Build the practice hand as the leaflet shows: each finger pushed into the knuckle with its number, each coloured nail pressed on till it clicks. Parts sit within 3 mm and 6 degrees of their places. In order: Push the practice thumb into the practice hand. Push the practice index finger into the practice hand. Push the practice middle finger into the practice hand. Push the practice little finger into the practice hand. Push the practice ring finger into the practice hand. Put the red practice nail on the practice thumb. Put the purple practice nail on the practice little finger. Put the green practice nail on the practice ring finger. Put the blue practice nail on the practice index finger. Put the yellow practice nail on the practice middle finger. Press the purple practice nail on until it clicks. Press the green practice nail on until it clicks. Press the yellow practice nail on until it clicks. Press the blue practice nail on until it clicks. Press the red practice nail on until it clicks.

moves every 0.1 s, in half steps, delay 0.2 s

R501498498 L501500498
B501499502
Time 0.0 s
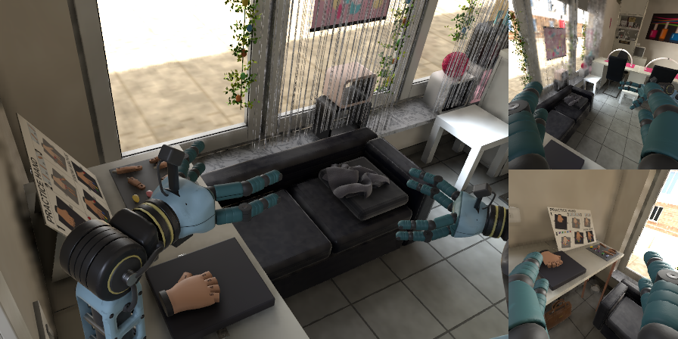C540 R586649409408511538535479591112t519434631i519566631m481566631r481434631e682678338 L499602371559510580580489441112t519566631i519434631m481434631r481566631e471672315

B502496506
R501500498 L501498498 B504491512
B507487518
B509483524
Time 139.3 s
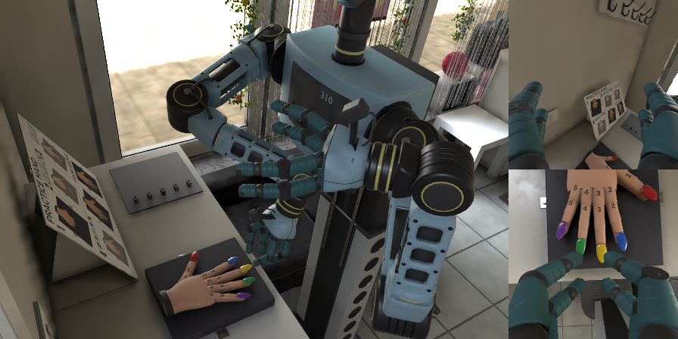C540 R515703418462591482458500591019t519483631i519517631m481515631r481485631e473634465 L509588369407509535534489594112t519566631i519434631m481434631r481566631e570658357

R470506459500522500500t500506500i500495500m500495500r500505500
R470506459498522500500t500505500i500495500m500495500r500505500
R470506459498522500500t500506500i500495500m500495500r500505500
R470506459498522500500t500506500i500495500m500495500r500505500
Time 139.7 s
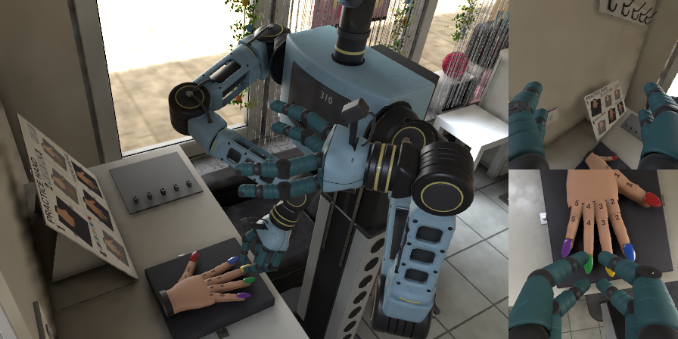C540 R510704411460591488469499595007t519489631i519512631m481509631r481490631e474635464 L509588368407510535534489594112t519566631i519434631m481434631r481566631e570658357

R470506459500522500500t500506500i500495500m500496500r500504500
R470506459500522502500t500502499i500498499m500498499r500502499
R473504463498520502500t500506497i500491496m500491496r500509496
R477504468498516502500t500506497i500490496m500489496r500510496
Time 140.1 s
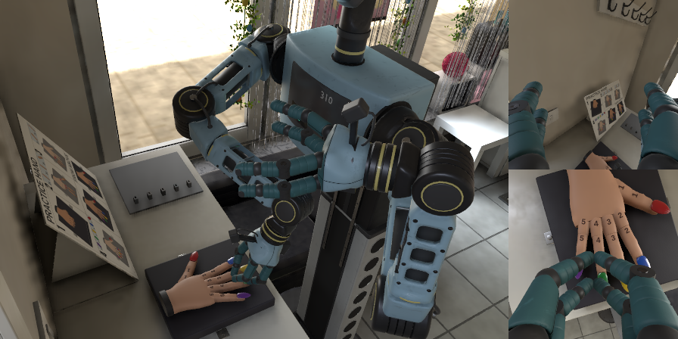C540 R505706404459591493482499598000t519494632i519508632m481507632r481493632e477636462 L509588368407510535534489594112t519566631i519434631m481434631r481566631e570658357

R485502481498510500500t500504499i500494498m500493498r500507498
hold
Rt500503499m500494497r500506497
Ri500495498m500494497r500506497
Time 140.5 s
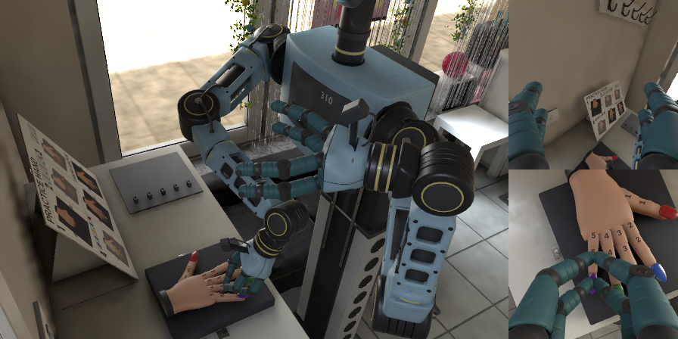C540 R502706400458591496489499599000t519495631i519507631m481506632r481494632e479637460 L509588368407510535534489594112t519566631i519434631m481434631r481566631e570658357

hold
hold
R502508502m500495497
R500516502r500505497
R500524502
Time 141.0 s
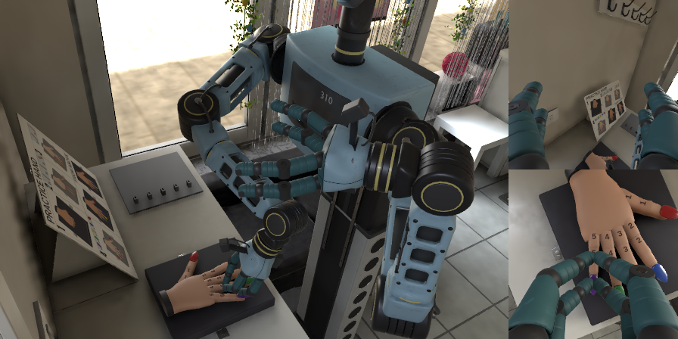C540 R502706399458591496489500599000t519495631i519507631m481506631r481494631e479637460 L509588368407509535534489594112t519566631i519434631m481434631r481566631e570658357

R498526502
R498526502t500502499r500505498
R499524504t500502498m500495498
R499520504i500496498
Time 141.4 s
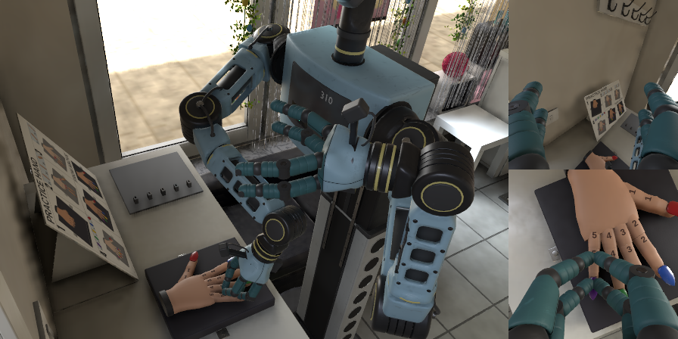C540 R502710399458591496489500599000t519495631i519507631m481506631r481494631e480639460 L509588369407510535534489594112t519566631i519434631m481434631r481566631e570658357

hold
hold
Ri500496498
hold
